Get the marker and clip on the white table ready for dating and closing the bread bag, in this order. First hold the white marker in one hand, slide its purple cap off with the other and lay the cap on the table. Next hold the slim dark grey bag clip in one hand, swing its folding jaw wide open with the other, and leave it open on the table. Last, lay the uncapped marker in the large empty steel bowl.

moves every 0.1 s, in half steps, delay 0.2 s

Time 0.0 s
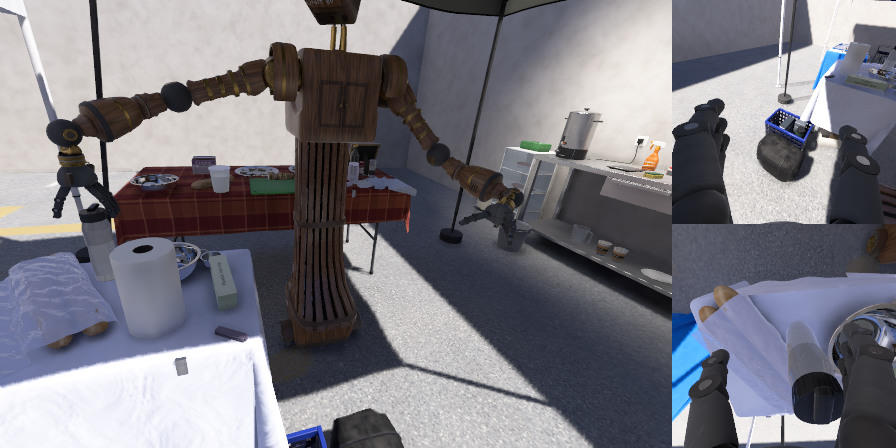C523 R310594470500600500595500531126t500425645i523574647m500574647r477574647e359510535 L623592477434526429426499568126t500576645i523426647m500426647r477426647e607553581

hold
Rr500503499
Rr500511495
Rr500517491
Rr500521487
Rr500516489
Rr500511492
Rr500507495
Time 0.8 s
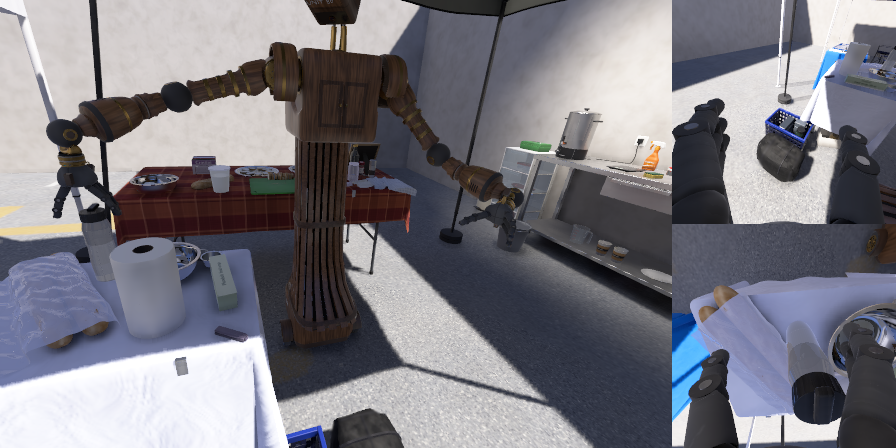C523 R310594470500600500595500531126t500425645i523574647m500574647r477592637e359510535 L623592477434526429426499568126t500576645i523426647m500426647r477426647e607553581

hold
Rr500502498
Rr500501499 Li500498499r500498499
Li500490495r500490495
Rr500503497 Li500486493r500486493
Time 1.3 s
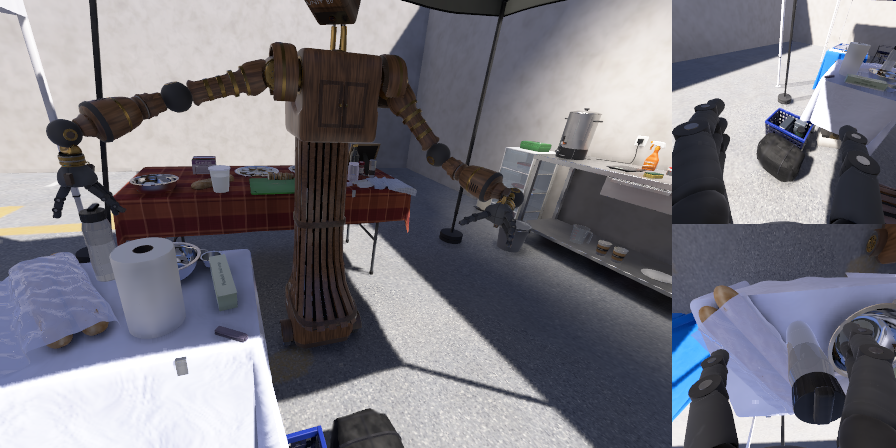C523 R310594470500600500595500531126t500424645i523574647m500574647r477601631e359510535 L623592477434526429426499568126t500576645i523426647m500426647r477426647e607553581

Li500480489r500480489
Li500485491r500485491
Li500487491r500487491
Li500491493r500491493
hold
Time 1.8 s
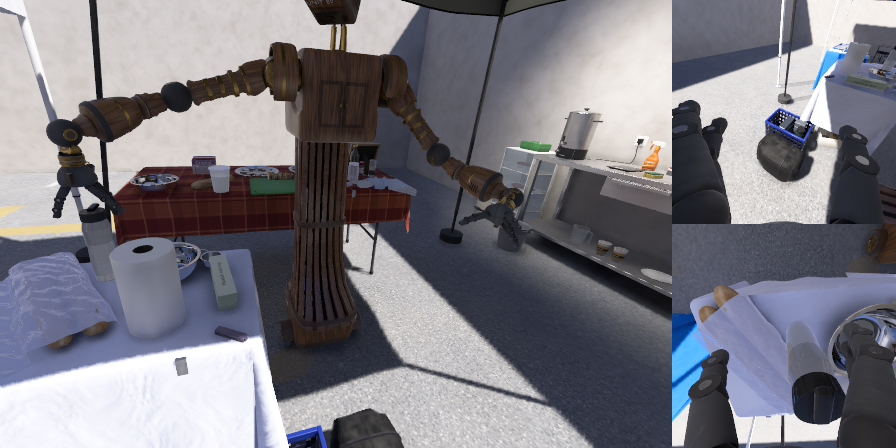C523 R310594470500600500595500531126t500424645i523574647m500574647r477600631e359510535 L623592477434526429426499568126t500576645i523405635m500426647r477405635e607553581

Rt500501500i500499500m500499500r500502498 Lt500499500m500501500
R504496502502504499500t500509500i500491500m500491500 L494494499500502500500t500491500m500509500
R510488503505512496500t500512500i500488500m500488500 L486486498502506499500t500488500m500512500
R521476504512526493500t500511499i500489499m500489499r500503497 L466470495504514499500t500489500m500511500
R534464505521540491500t500508499i500490499m500490499 L446452491506522498500t500491499m500511499
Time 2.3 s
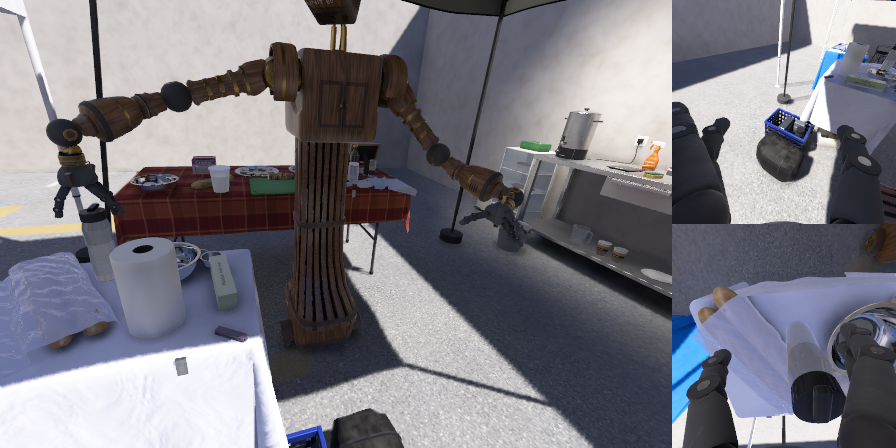C523 R311593470501600501596499529121t500429646i523568647m500568647r477599632e359510536 L622592477434526430427499569121t500571646i523398630m500432647r477398630e607553581

R544456499525552493500t500507500i500489500m500489500 L430436488508526494500t500493500m500511500
R550450490526560501500t500507500i500488500m500488500 L419424486511528492500t500494500m500511500
R551448484525562506500t500507500i500488500m500488500 L412420487513526487500t500494499m500512499
R549450475521564511500t500507500i500488500m500488500 L411418485512520483500t500493500m500512496
R549454465516564518500t500508500i500488500m500488500 L410418488511514482500t500492500m500512491
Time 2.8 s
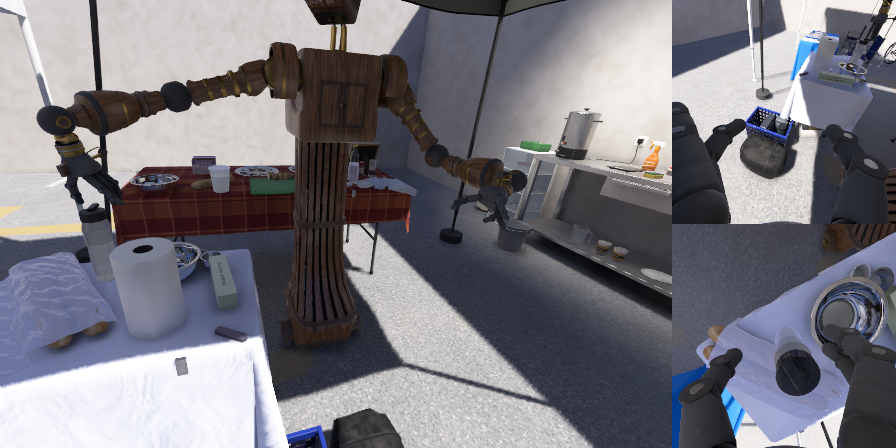C523 R323581469509598520597496478088t500443645i523548647m500548647r477599632e361510530 L601574474421537450445496584089t500558645i523398630m500451646r477398630e604554577

R547456459511564522500t500509500i500488500m500488500 L410418488510508480500t500491500m500514485
R546462455507564522500t500510500i500488500m500488500 L413424488510504480500t500491498m500511488
R544464452501564524500t500510500i500488500m500488500 L422430489508498481500t500491495m500510493
R541468448498564524500t500510500i500488500m500488500 L434440493505494484500t500491492m500503498
R538472448494566522500t500509500i500488500m500488500 L449452496502494489500t500490489m500504499
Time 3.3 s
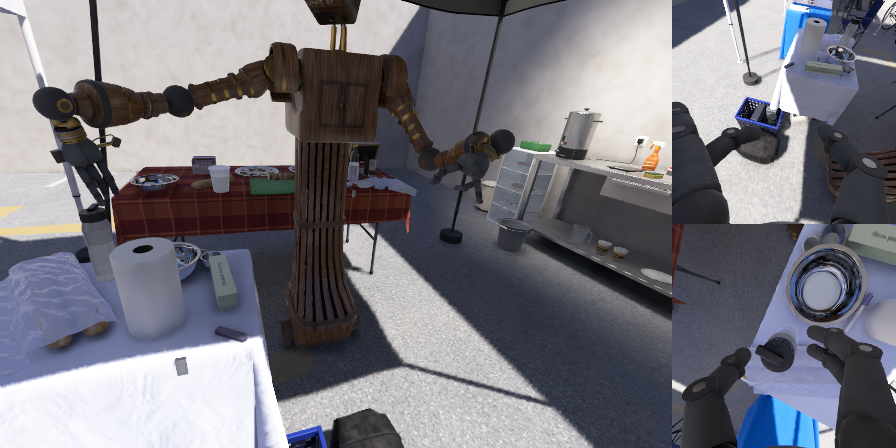C523 R335569457503597525566516426059t500454645i523531647m500531647r477599632e367514522 L578553471428556459449497586057t500546644i523398630m500471631r477398630e594557568

R538474448490566523500t500511500i500495500m500495500 L465466497501494492500t500488488
R537476449487564523500t500512500i500495500m500495500 L478480497t500490491
R538480451485564519500t500513499i500497500m500497500 L487488500t500492495m500501500
R538484451483564518500t500513499 L496496501500500500500t500501503m500504499
R538486451482564516500t500504499i500496499m500496499r500503497 Lt500497502i500502502m500514494r500502502
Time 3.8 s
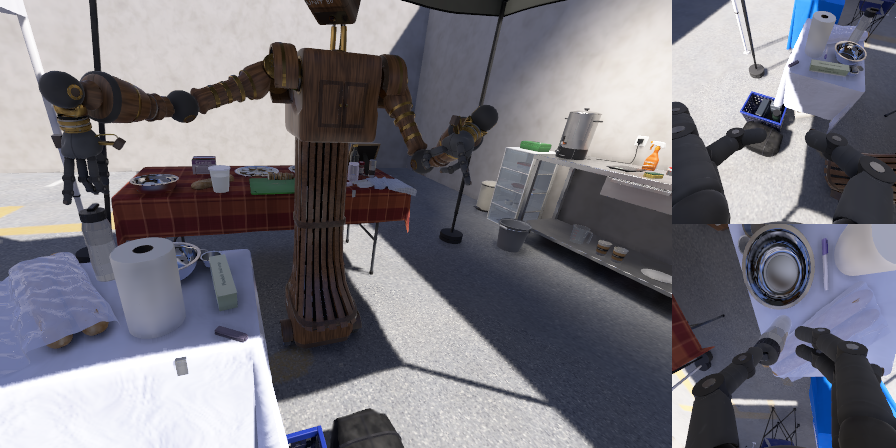C523 R344563444496599517513517402036t500467646i523521647m500521647r477599632e372516516 L569545470434561457445500584039t500531630i523398630m500474630r477398630e587558563

R538488454481564515500t500513496i500489496m500489496r500501499 Lt500498499i500499499m500500501r500499499
R537490456481564515500t500505500i500500501m500500501r500504497 L501500502500500500500t500496498m500496502
R537492459480566513500i500503501m500503501
R539494462478564511500t500504499i500499500m500499500r500503497
R540498467476564511500t500500501i500502500m500502500r500502498
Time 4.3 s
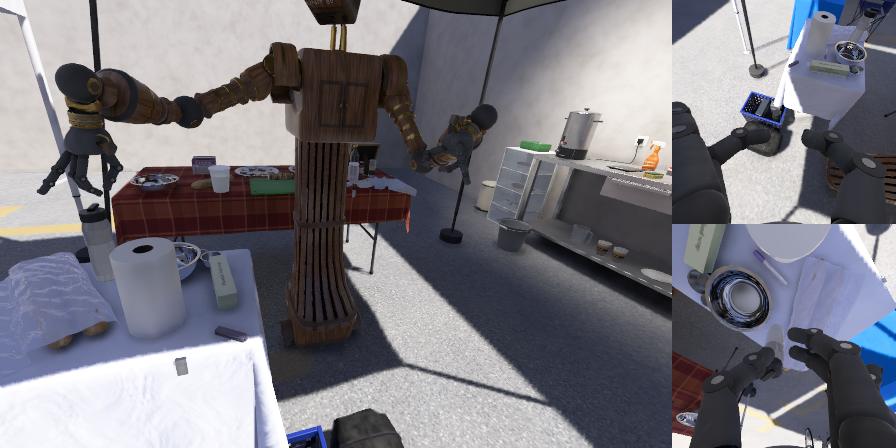C523 R355560431488599504453498412017t500480644i523515646m500515646r477600632e378520511 L569545470434561457445500584033t500527629i523399630m500477630r477399630e587558563

R540500470476564511500
R542502473474564509500i500503501m500503501
R545502476474564509500
R545504480472562509500
R548506484472562509500
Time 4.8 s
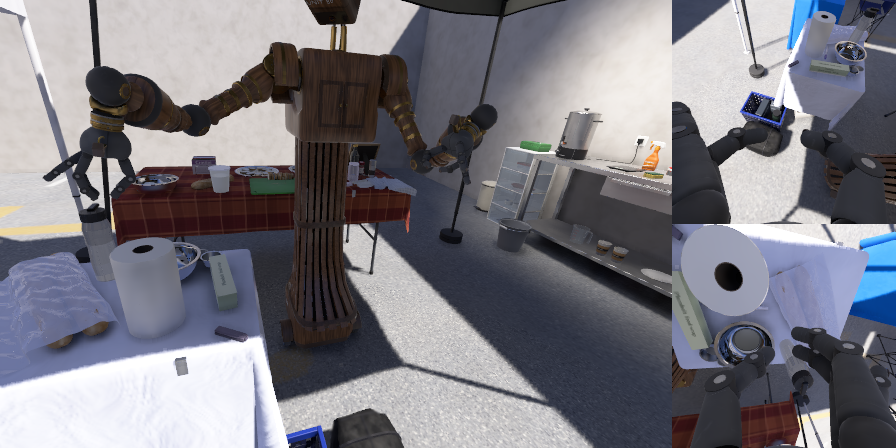C523 R366560422477597492413476457020t500480645i523518646m500518646r477602629e383526509 L569545470434561457445500584034t500527629i523399630m500475631r477399630e587558563

R549508488470562507500
R551510494469562509500
R553514500469560509500
R556514505466560508500
R558516511464558510500
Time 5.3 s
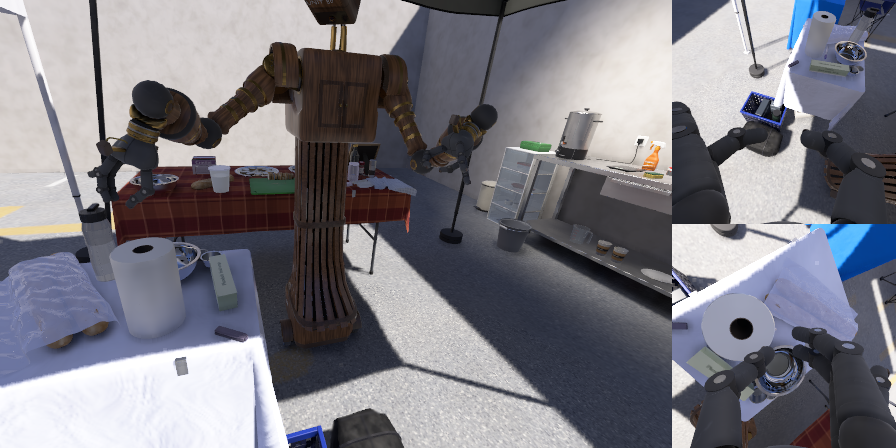C523 R379562419462591484409465521020t500480645i523518647m500518647r477602629e392535509 L569545470434561457445500584034t500527629i523399630m500475631r477399630e587558563

R561520517464558510500
R565522523463558511500
R565522529464554512500
R565522533464550512500
R558520533467544510500
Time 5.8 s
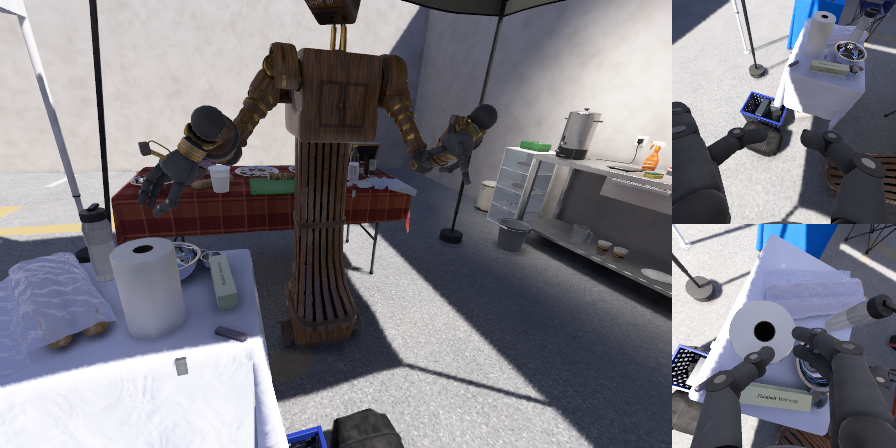C523 R396567423444580480439475575020t500480645i523518647m500518647r477602629e407549512 L569545470434561457445500584034t500527629i523399630m500475631r477399630e587558563

R547518532473536511500
R534514525480524507500
R522508516488514504500
R510504510494508502500
R502502503498504501500
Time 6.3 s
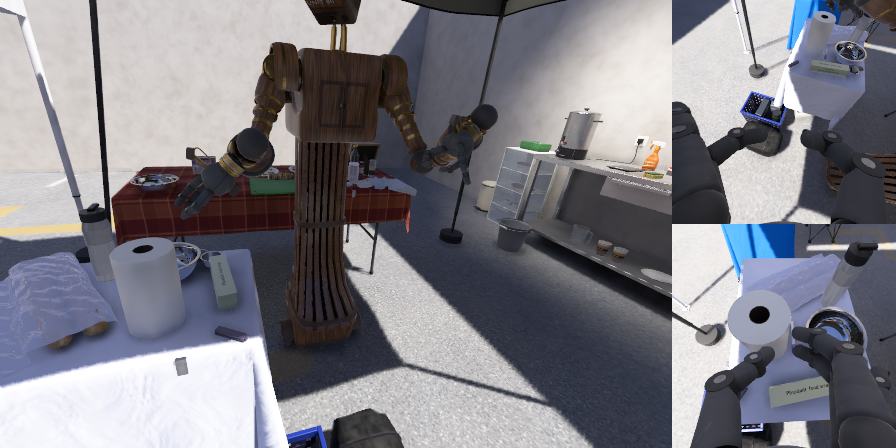C523 R408571431431570482468493595020t500480645i523518647m500518647r477602629e424560518 L569545470434561457445500584034t500527629i523399630m500475631r477399630e587558563

hold
R500500500
hold
R500502500 L500502500
R500510500e500512500 L500510500e499510498
R500522500e500524500 L500520500e499524498
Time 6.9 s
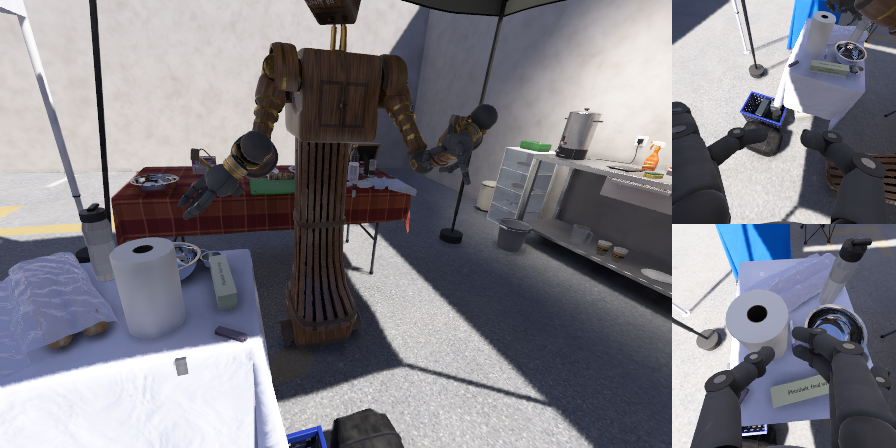C523 R409572431430569483471494596020t500480645i523518647m500518647r477602629e426561519 L569545470434561457445500584034t500527629i523399630m500475631r477399630e587558563

R500532500e500534500 L500532500e500534500
R500540500e501540502 L500540500e498540501
R498548501e500544503 L500548500e498544504
R498550501e501544504 L498550501e498544504
R500544500e501542502 L498544501e498542501
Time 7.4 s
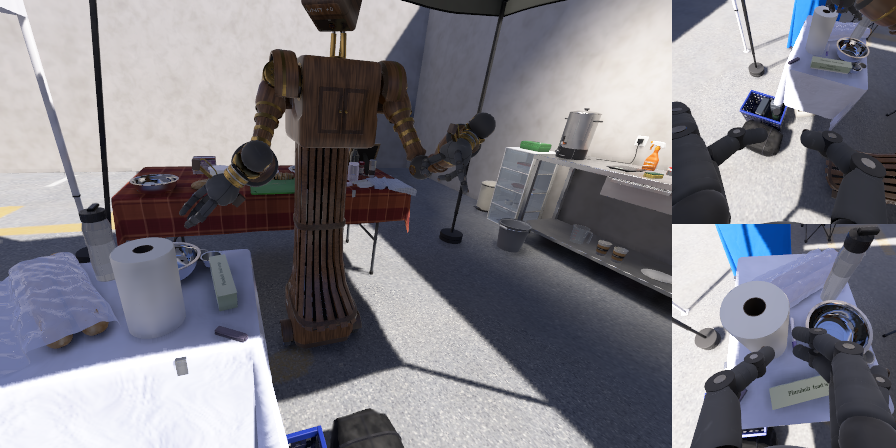C523 R409579431430569483471494596020t500480645i523518647m500518647r477602629e426567519 L569552470434561457445500584034t500527629i523399630m500475631r477399630e587565563

R501538502e500542500 L500538500e500540500
R501538502e500542500 L500538500e500540500
R500540500e500542500 L500540500e500542500
R500542500e500542500 L500542500e500542500
R498538501e500542500 L500538500e500540500
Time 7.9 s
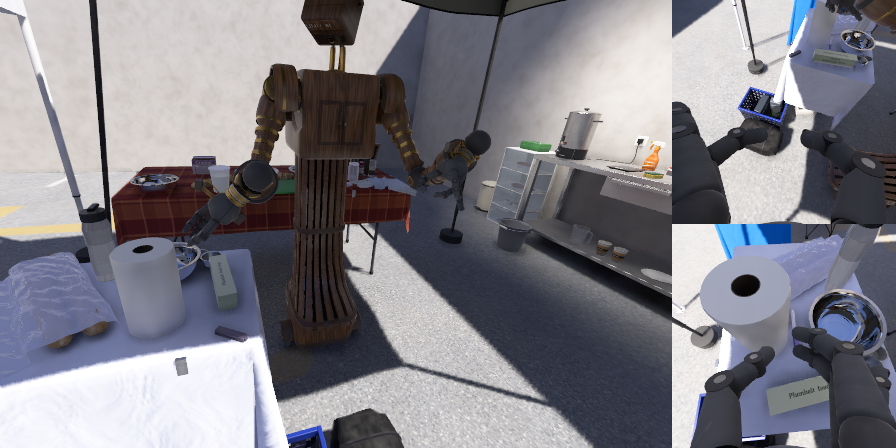C523 R409593432430569483471494596020t500480645i523518647m500518647r477602629e427581519 L569566470434561457445500584034t500527629i523399630m500475631r477399630e587579563

R498538501e500540500 L501538502e500540500
R500540500e500540500 L500540503e500540500
R500538500e500540500 L498538501e500540500
R500536500e500540500 L500538500e499540498
R500540500e500542500 L500540500e500540500
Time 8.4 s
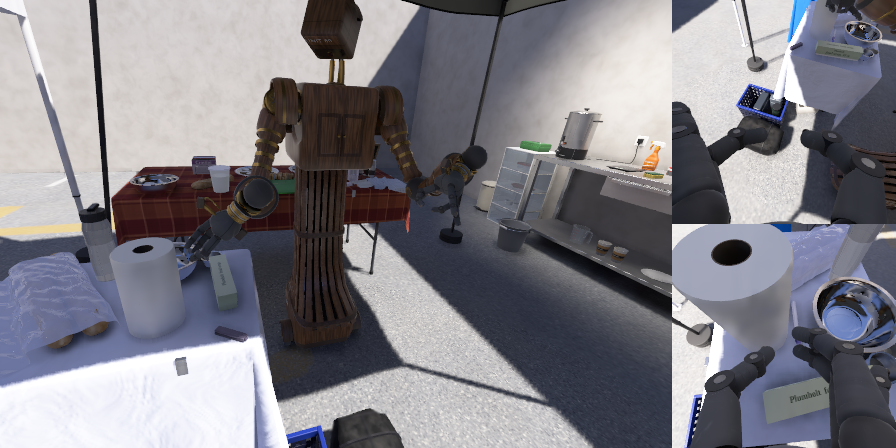C523 R409604431430569483471494596020t500480645i523518647m500518647r477602629e426593519 L569577470434561457445500584034t500527629i523399630m500475631r477399630e587590563

R500542500e501542502 L500542500e500542500
R501540502e501542502 L500540500e500542500
R501538502e500542500 L500538500e500540500
R498540501e500542500 L500538500e500540500
R498536501e499540498 L500536503e502540499
